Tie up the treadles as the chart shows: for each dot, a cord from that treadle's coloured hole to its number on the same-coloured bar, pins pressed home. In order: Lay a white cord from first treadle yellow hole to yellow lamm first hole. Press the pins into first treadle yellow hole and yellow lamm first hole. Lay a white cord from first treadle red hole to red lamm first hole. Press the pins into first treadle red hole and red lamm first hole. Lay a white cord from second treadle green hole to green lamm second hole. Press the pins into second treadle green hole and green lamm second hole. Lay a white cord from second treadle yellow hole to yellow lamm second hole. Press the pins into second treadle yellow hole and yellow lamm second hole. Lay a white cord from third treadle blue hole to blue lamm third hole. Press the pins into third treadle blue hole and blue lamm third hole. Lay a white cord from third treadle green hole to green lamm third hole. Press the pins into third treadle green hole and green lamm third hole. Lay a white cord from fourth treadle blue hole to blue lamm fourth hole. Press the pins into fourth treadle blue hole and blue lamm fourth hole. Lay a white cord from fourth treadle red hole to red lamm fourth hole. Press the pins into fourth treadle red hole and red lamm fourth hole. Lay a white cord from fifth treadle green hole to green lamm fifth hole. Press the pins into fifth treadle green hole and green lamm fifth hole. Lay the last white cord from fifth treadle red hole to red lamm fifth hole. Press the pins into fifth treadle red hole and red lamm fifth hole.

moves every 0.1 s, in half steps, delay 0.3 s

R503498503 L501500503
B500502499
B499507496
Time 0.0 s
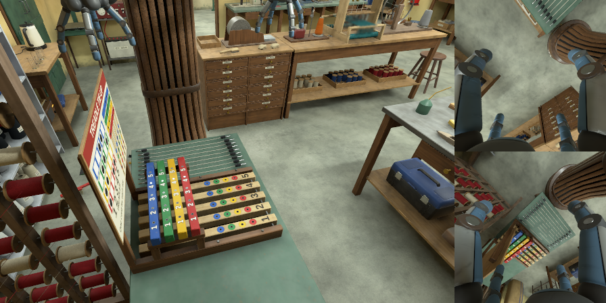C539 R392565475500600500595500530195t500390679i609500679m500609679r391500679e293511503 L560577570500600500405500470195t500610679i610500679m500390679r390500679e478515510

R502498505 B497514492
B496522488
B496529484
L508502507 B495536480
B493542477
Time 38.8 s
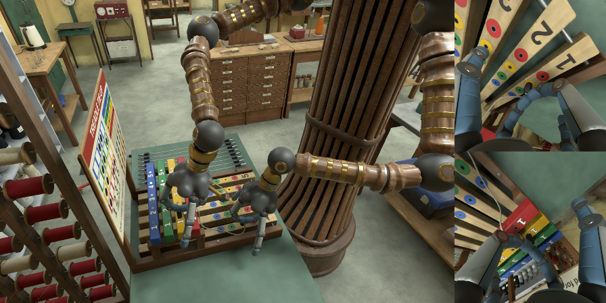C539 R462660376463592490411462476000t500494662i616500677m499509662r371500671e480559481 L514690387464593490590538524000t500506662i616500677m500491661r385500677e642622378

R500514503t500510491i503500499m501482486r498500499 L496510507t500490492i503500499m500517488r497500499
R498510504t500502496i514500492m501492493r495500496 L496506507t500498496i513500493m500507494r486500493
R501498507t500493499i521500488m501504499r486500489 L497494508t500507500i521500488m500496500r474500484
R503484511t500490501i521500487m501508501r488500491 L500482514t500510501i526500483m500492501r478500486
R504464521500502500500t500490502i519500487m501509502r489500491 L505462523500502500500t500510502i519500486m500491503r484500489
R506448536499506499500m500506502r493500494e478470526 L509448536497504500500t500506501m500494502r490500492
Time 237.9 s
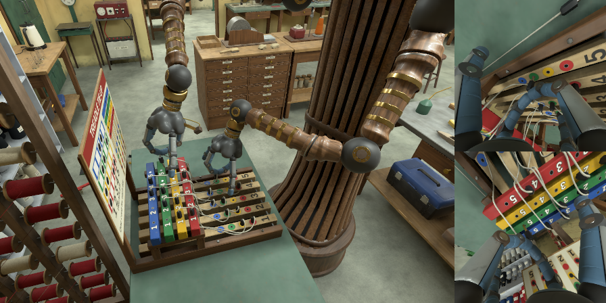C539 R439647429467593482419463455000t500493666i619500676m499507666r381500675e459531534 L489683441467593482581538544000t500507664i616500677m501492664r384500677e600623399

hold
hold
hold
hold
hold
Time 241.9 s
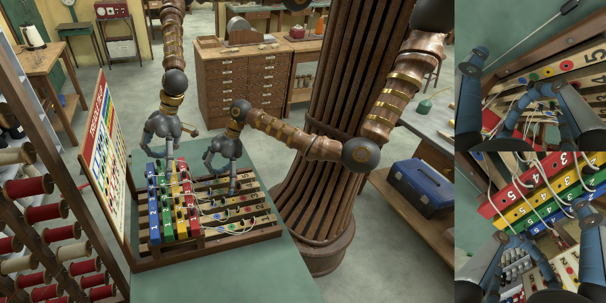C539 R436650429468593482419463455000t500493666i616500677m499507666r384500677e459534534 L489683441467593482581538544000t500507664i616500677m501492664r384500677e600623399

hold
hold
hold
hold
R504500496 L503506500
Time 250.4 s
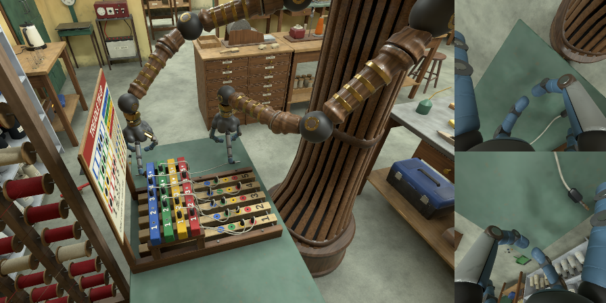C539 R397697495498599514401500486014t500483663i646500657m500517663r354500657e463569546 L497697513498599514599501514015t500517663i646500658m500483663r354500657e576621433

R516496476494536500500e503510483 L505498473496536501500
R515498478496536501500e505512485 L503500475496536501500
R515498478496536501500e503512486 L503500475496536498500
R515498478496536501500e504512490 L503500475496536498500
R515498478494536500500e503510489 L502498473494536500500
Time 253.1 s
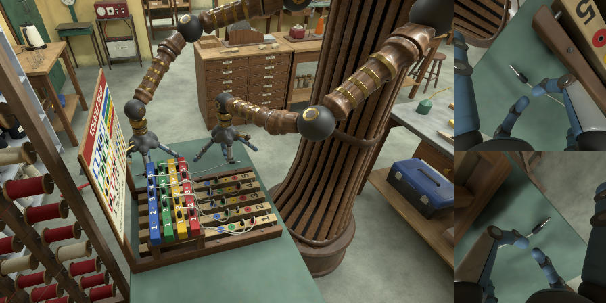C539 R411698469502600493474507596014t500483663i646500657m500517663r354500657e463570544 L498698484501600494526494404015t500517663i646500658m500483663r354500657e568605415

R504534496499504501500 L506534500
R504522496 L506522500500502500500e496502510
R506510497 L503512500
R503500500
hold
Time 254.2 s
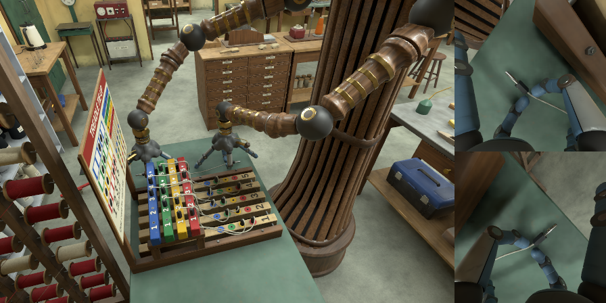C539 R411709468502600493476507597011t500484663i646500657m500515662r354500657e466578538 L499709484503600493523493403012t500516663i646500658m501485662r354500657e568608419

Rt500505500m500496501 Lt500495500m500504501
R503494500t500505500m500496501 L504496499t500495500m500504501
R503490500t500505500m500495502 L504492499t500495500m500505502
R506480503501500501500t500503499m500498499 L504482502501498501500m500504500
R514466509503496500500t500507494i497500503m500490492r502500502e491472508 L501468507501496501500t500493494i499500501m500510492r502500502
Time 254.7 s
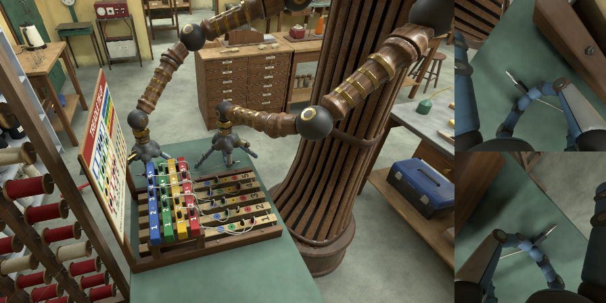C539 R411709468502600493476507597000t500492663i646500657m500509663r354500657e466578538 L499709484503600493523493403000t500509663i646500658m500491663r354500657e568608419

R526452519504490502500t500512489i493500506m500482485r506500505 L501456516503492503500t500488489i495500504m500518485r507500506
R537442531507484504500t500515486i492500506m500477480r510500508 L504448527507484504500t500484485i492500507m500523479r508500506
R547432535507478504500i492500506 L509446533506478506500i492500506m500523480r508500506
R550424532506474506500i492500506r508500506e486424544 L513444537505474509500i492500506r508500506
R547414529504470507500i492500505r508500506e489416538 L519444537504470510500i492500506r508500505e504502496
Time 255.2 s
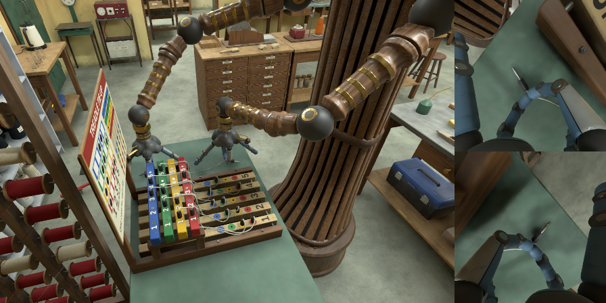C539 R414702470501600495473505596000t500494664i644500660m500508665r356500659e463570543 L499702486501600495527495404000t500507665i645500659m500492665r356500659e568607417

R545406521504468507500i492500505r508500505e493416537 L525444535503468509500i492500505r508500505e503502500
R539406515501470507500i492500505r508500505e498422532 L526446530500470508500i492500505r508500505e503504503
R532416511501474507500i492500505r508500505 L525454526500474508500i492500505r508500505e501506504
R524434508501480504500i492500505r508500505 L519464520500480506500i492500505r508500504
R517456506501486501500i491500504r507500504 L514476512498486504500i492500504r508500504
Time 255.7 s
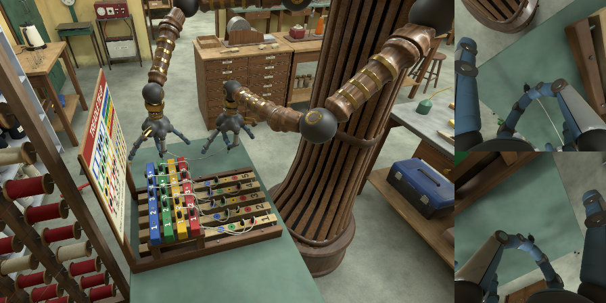C539 R426681479493600499449498586000t500494664i630500669m500508665r369500669e460546557 L502687496494600499551502414000t500507665i632500668m500492665r369500669e570608415

R510476502500492500500i492500504r504500502 L508488506i495500503r507500504
R504488499 L504494502500498500500i497500501
R504496499r502500500 Li497500501r504500502
Rr502500501 L503498500i498500501
Rr503500501 Li497500501
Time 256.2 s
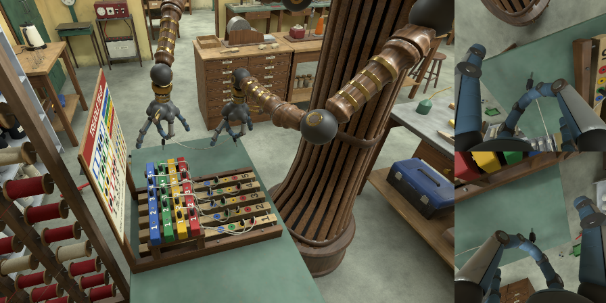C539 R431665481489599497435495576000t500494664i618500675m500508665r379500675e460532564 L506679501489599497565505424000t500507665i620500675m500492665r380500675e571609415

Rr503500501 Li497500501
hold
R501498501
hold
hold
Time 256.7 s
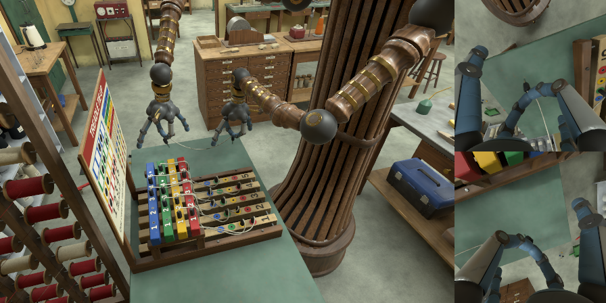C539 R431665481489599497435495576000t500494664i616500677m500508665r383500677e461532564 L506678501489599497565505424000t500507665i616500677m500492665r385500677e571609416

hold
hold
R504494496501498501500 L504498496501498501500
R506490492501494501500 L506494492501496501500
R510480482503490503500 L508488482501490504500
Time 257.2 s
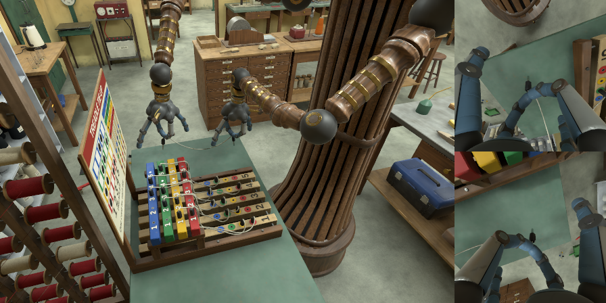C539 R431665481489599497435495576000t500494664i616500677m500508665r384500677e461532564 L506678501489599497565505424000t500507665i615500677m500492665r385500677e571609416

R513468471503484506500 L511484471503484506500
R518454458504478507500e498468463 L515478458506478506500
R523444448505472509500e498460452 L517472448507472507500
R527440441507468510500e500462448 L521468441505468509500
R530442438507466510500e501466446 L524470438505466509500
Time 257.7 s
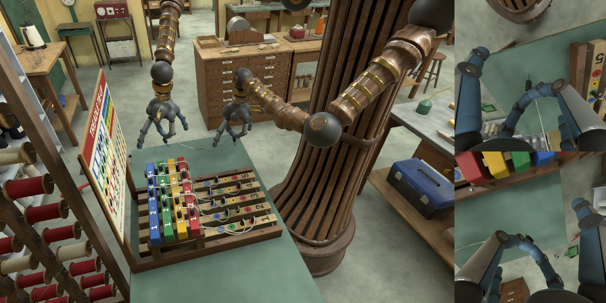C539 R432661477487599498429492570000t500494664i616500677m500508665r384500677e460529561 L507676497487599497571508430000t500507665i615500677m500492665r385500677e574611412

R534448437507464510500e503470445 L527476436505464509500
R538456436508464509500e504474441 L533480433505464509500
R544466433507466510500e504482435 L539486430505466509500
R548476432507466510500e504490435 L541492427504466510500
R551486435507466510500e506496434 L536498427504466510500
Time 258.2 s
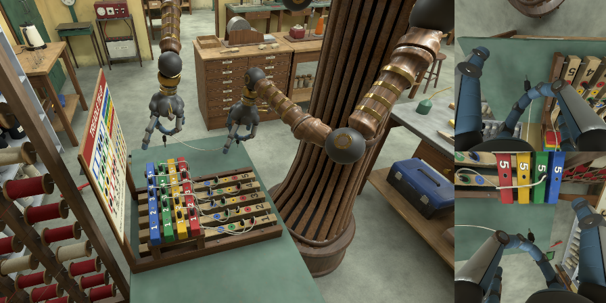C539 R439646461479598498412482544000t500494664i616500677m500508665r384500677e461517548 L512669480479598499588518455000t500507665i615500677m500492665r385500677e590617400

R551494440507466510500e507500435 L529504431505466509500
R544504450507466510500e503516448 L510514438505464509500
R536512460505466509500e497536467 L491522447505464509500
R529518472505468509500e496536476 L471530458505468509500
R523522481505470509500 L457532466504470507500
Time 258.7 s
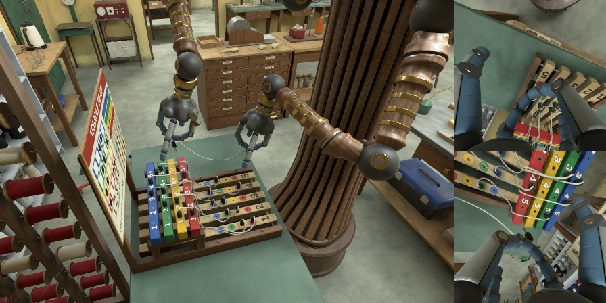C539 R451641443470595496405471512000t500494664i616500677m500508665r384500677e463513530 L521667460470595497595529488000t500507665i615500677m500492665r385500677e613625391

R517520486504474507500 L460528475504474507500
R512516492503480506500 L466522482503482506500e495506513
R510508496501488504500 L479514490501488504500e493500507
R507504499 L490506496
R506500500500498500500 L499500499500498503500
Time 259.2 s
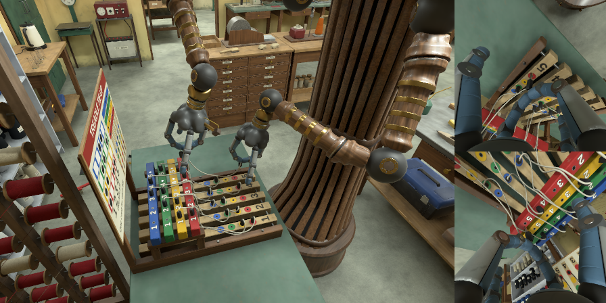C539 R458646435465593492409464482000t500494664i616500677m500508665r384500677e463519523 L513675449465593492592536518000t500507665i615500677m501492665r385500677e620631395

hold
hold
hold
hold
hold
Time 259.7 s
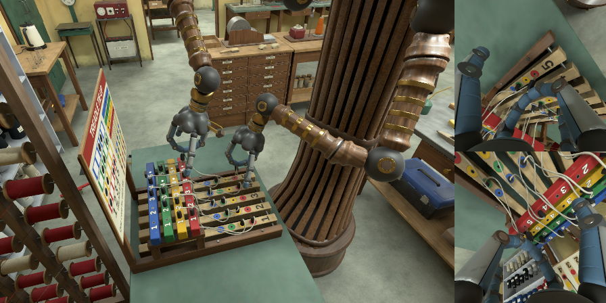C539 R459648434464593490411463476000t500494664i616500677m500508665r384500677e463520522 L509677447464593491590537524000t500507665i615500677m501492665r385500677e620631397

hold
hold
hold
hold
hold
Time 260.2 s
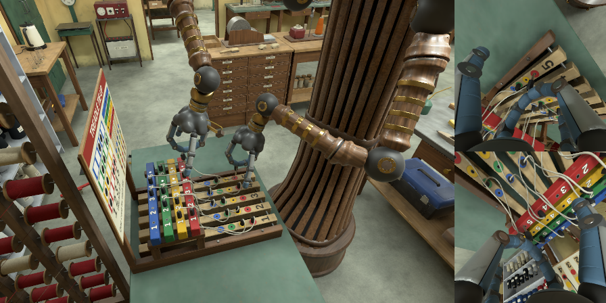C539 R459648434464593490410463476000t500494664i616500677m500508665r384500677e463520522 L509677447464593491590537524000t500507665i615500677m501492665r385500677e620631397

hold
hold
hold
hold
hold
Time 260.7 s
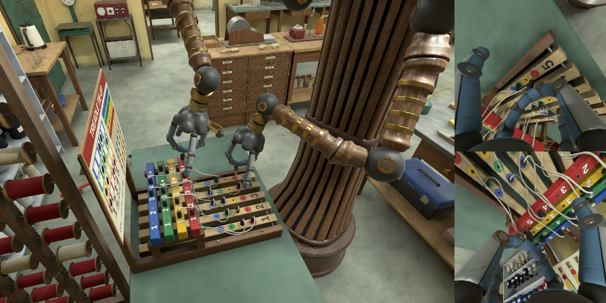C539 R459648434464593490410463476000t500494664i616500677m500508665r384500677e463520522 L509677447464593491590537524000t500507665i615500677m501492665r385500677e620631397

hold
hold
hold
hold
hold
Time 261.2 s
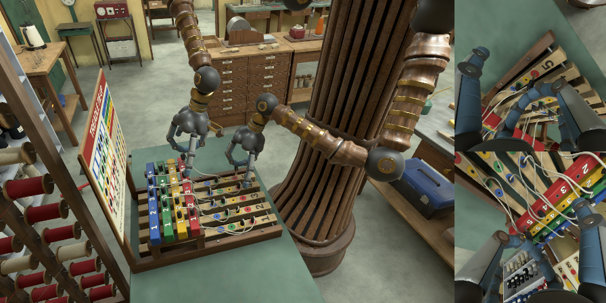C539 R459648434464593490410463476000t500494664i616500677m500508665r384500677e463520522 L509677447464593491590537524000t500507665i615500677m501492665r385500677e620631397

hold
hold
hold
hold
hold
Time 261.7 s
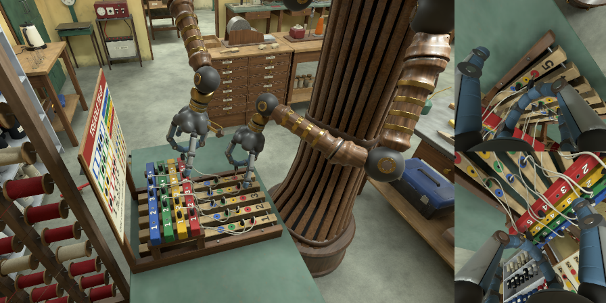C539 R459648434464593490410463476000t500494664i616500677m500508665r384500677e463520522 L509677447464593491590537524000t500507665i615500677m501492665r385500677e620631397

hold
hold
hold
hold
hold
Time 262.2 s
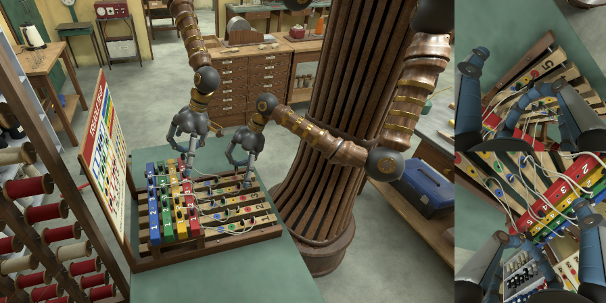C539 R459648434464593490410463476000t500494664i616500677m500508665r384500677e463520522 L509677447464593491590537524000t500507665i615500677m501492665r385500677e620631397

hold
hold
hold
hold
hold
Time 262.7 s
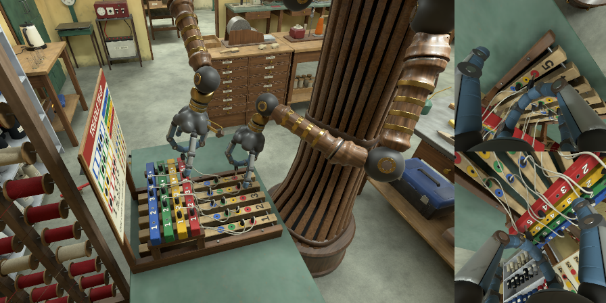C539 R459648434464593490410463476000t500494664i616500677m500508665r384500677e463520522 L509677447464593491590537524000t500507665i615500677m501492665r385500677e620631397

hold
hold
hold
hold
hold
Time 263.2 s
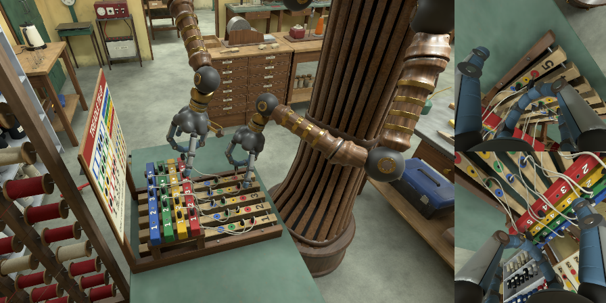C539 R459648434464593490410463476000t500494664i616500677m500508665r384500677e463520522 L509677447464593491590537524000t500507665i615500677m501492665r385500677e620631397

hold
hold
hold
R500500500 L500502500
R500502500 L499504499
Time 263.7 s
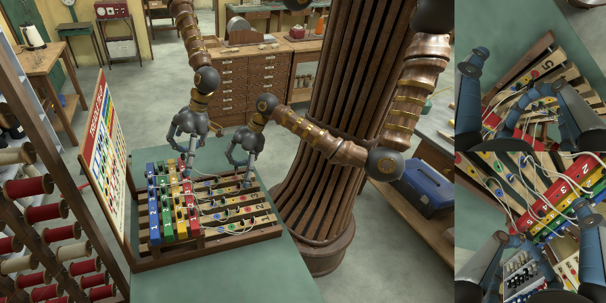C539 R459648434464593490410463476000t500494664i616500677m500508665r384500677e463520522 L509677447464593491590537524000t500507665i615500677m501492665r385500677e620631397

R497506500 L499506496
R494508500 L497508494
R494508503 L497510494
R494508503 L497510494
R494508503 L497510494
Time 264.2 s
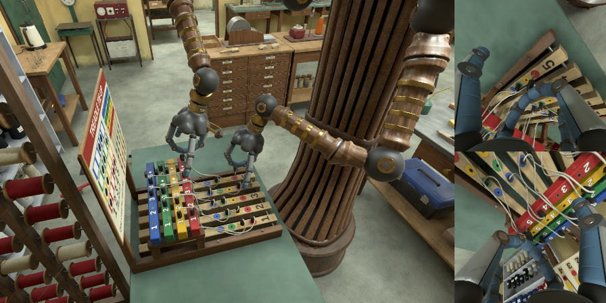C539 R458649434464593491410463476000t500494664i616500677m500508665r384500677e462521522 L508678447464593491590537524000t500507665i615500677m501492665r385500677e620631397

R494508503 L497510494
R503508503 L501508499
R511508503 L507506504
R511506500 L510502504
hold
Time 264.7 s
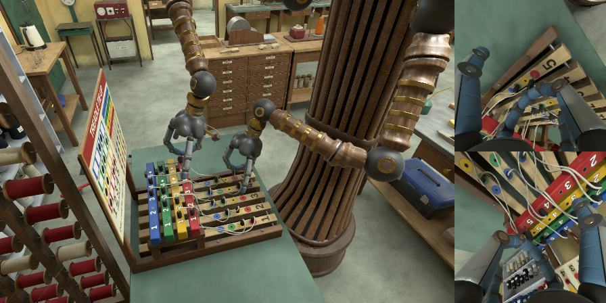C539 R455652435464593491410463476000t500494664i616500677m500508665r384500677e462523523 L507682445464593491590537524000t500507665i615500677m501492665r385500677e620631397

hold
L501500501
hold
hold
R503506500e502504490 L503508500
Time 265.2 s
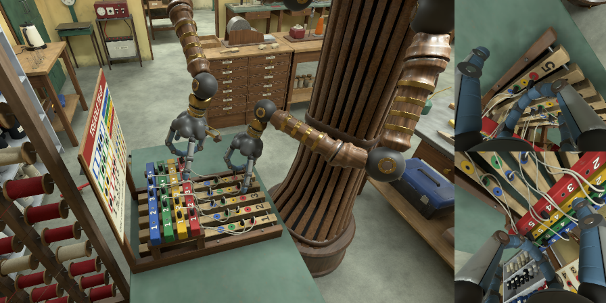C539 R457653435464593490410463476000t500494664i616500677m500508665r384500677e462525522 L508682446464593491590538524000t500507665i615500677m501492665r385500677e621632397

R503516500 L504518499
R503528500 L503528500
R503538503 L503538500t500485487
R500542503t500514488 L501536501
R500536500m500477482 L500536500e501502501
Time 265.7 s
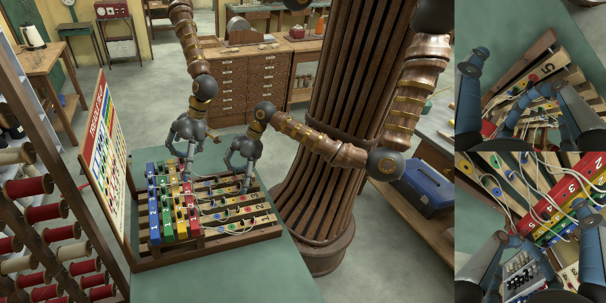C539 R457655435464593490411462476000t500494664i616500677m500508664r384500677e462525522 L508685446464593491590538524000t500507664i615500677m501492665r385500677e621632398

R499528499 L499522499
Lm499523482
hold
hold
R499514499 L499514499
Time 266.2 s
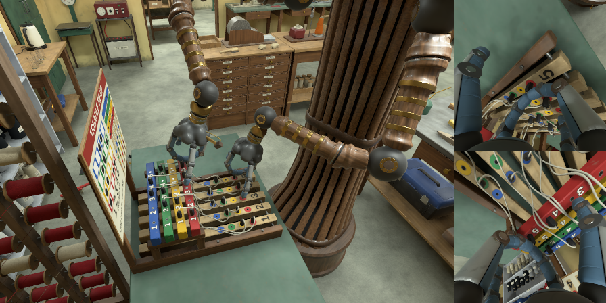C539 R457660435463593490411462476000t500495663i616500677m500509664r384500677e462530521 L508689446463592491589538524000t500506663i615500677m501492664r385500677e622633398

R499510499t500508492i504500498m500483486r495500498 L499510499t500491491i505500498m499517485r495500498
R500500500t500493498i517500491m500500494r484500492e502494496 L500500500t500507498i516500491m499499494r483500491
R503488503t500481501i517500491m500517499r478500487e503482494 L501488501t500519501i526500484m499482500r481500489
R511466506t500478500i520500487m500522500r482500489 L508466509t500517500m499478500r479500487
R519442515t500481501i515500489m500521503r485500489 L518444516t500518501i514500490r483500487
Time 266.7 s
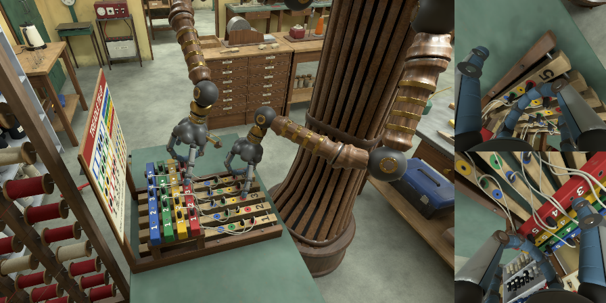C539 R457660435464593490411462476000t500494663i618500676m500509663r382500676e461530521 L508689446463593491590538524000t500506663i617500676m501492664r382500676e622633398

R528430523t500491500i513500490m500510502r489500491 L528432523t500509500i509500493m500490501
R533428529e505446520 L535428528e490492496
R537428533t500500501e506446524 L540428534r495500496e489494497
R539430535t500501500e499474545 L544430538r495500496e487498504
R539438535e497486547 L543438539e487502510
